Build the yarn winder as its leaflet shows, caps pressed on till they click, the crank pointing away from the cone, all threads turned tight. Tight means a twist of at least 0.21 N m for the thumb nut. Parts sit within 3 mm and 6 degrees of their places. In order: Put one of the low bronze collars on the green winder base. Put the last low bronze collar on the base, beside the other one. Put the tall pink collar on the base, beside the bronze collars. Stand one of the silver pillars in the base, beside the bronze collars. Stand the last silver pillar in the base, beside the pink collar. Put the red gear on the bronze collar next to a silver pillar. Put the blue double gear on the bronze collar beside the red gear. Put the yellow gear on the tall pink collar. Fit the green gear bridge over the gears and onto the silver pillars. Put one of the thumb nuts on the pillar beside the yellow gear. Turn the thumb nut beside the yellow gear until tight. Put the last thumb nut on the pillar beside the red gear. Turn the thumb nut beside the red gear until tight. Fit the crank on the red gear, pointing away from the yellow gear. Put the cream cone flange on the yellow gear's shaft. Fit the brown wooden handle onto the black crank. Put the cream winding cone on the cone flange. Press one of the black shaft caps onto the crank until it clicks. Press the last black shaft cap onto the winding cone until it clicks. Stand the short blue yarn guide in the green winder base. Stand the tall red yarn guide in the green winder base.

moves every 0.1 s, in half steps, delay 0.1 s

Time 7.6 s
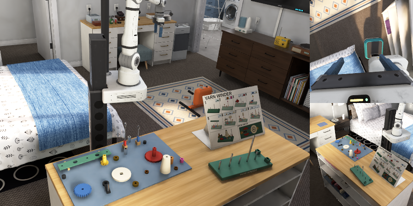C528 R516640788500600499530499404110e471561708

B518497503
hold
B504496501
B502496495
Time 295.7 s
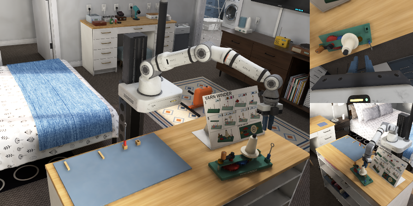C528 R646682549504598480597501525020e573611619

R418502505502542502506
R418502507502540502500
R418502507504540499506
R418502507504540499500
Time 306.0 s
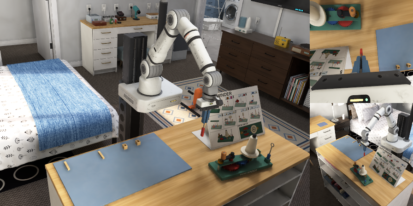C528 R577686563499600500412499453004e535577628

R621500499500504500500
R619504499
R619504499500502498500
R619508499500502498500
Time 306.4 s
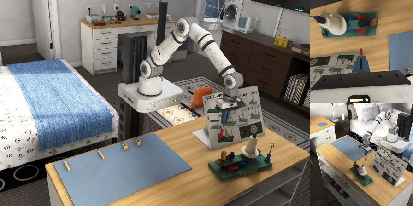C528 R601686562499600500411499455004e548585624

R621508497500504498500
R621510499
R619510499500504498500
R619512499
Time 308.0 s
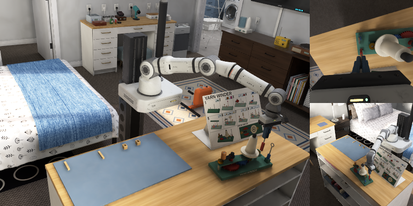C528 R655702561500600500409500459004e582630616

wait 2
R497502509
R495506517498500502500
R493506519
R493506517
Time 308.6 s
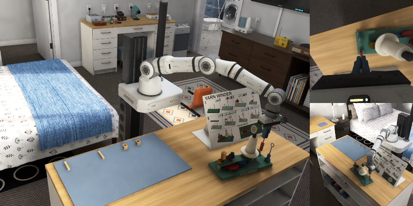C528 R654703562500600500409500459004e582628617

R494508511
R495510509
R499512504
R500510502
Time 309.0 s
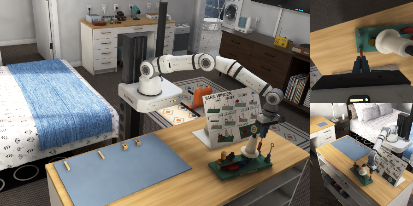C528 R653705565499600500409499459004e581625619

R500510500
R500510500
hold
hold
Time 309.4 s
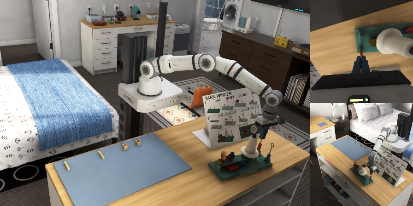C528 R653707565499600500409499459004e581626619

hold
R498510500
R498522500
R500526500
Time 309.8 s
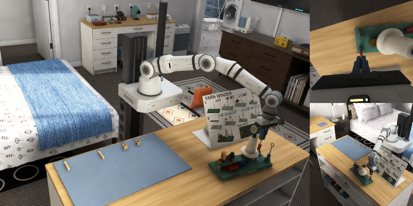C528 R653709565499600500409499459004e582626619

R500518500
R500508500
hold
hold
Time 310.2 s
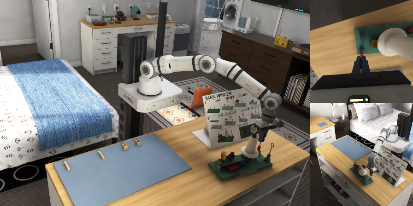C528 R653711565499600500409499459004e582627618

R500500500
R500494500
R500492498
hold
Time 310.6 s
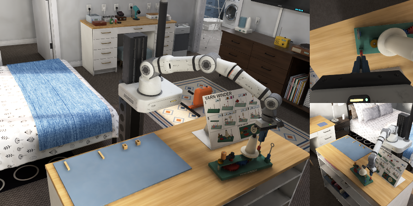C528 R653711565499600500409499459004e582627618

hold
R502500498
R502502498
R502506498
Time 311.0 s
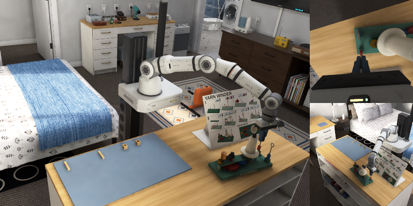C528 R653710565499600500409499459004e582627618

R500508498
R500508498
hold
hold
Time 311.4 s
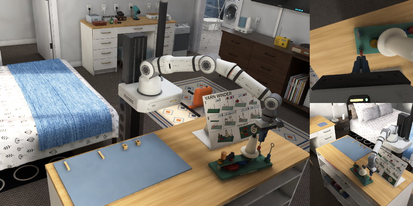C528 R653711565499600500409499459004e582628618

hold
R502498498
R500494500
R500492502
R499492504
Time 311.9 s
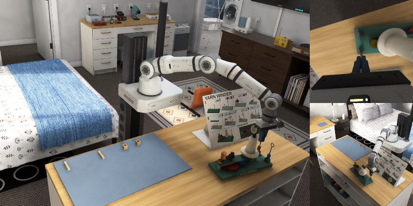C528 R653711565499600500409499459004e582628618

hold
R498502502
R498506500
R498506500
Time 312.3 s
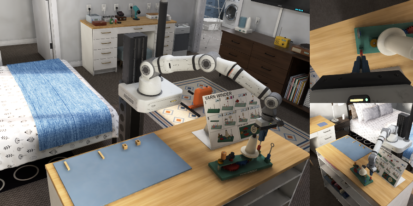C528 R653710565499600499409499459004e582626619

R500506500
R500506502
hold
hold
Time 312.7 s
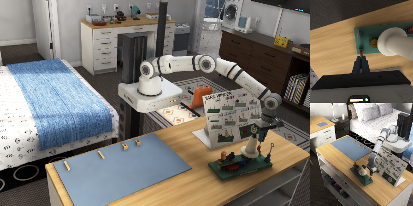C528 R653711565499600499409499459004e582627618

hold
R500498500
R500494500
R500492500
R502494500
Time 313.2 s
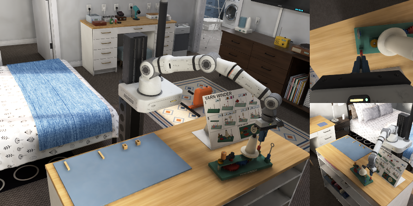C528 R653711565499600500409499459004e582627618

hold
hold
R500502500
R500504500
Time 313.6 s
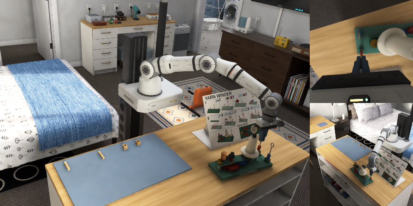C528 R653710565499600500409499459004e582627618

R500508500
R500508500
hold
hold
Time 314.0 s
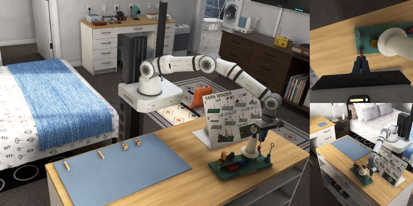C528 R653711565499600500409499459004e582628618

hold
R500498500
R500494500
R498492500
R496494499
hold
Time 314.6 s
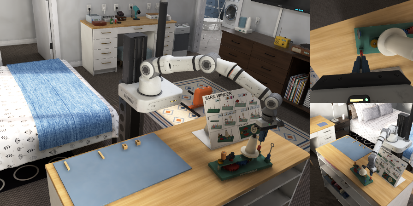C528 R653711565499600500409499459004e582627618

hold
R498504500
R498506500
R498508500
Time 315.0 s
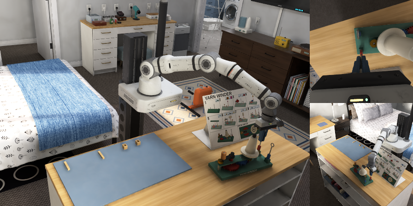C528 R653710565499600500409500459004e582626618

R500506500
hold
hold
hold
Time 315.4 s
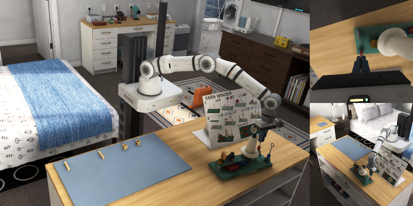C528 R653711565499600500409499459004e582627618

R498498500
R498494498
R502492498
R503494495
hold
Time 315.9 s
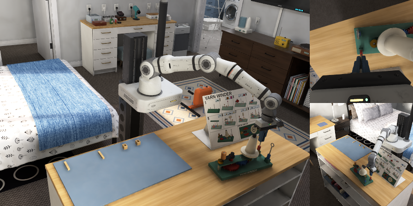C528 R653710565499600500409499459004e582627618

hold
R502502498
R502506498
R502508498
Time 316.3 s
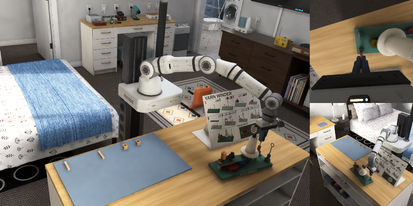C528 R653710565499600501409499459004e582628618

R502508498
hold
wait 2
R501498496
R502494498
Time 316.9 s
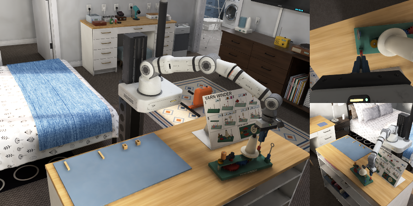C528 R653711565499600501409499459004e582628618

R498492502
R497494507
hold
hold
